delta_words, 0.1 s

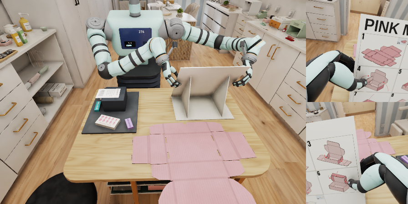R 125 406 641, 75 66 -7, -31 26 -92, 13, tips 13 28 103, 18 53 104, 4 54 105. L 384 407 649, -75 65 -12, -36 -25 90, 18, tips 12 -24 104, 18 -54 106, 4 -56 105. Base. Camera 565, 0 64 77, 100 0 0

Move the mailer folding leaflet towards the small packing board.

R right 0 tipaway 0 open 4t499494502i500498501m500496501 L down 1 tipaway 0 close 7t500496500i500506500m500505500 B500500500
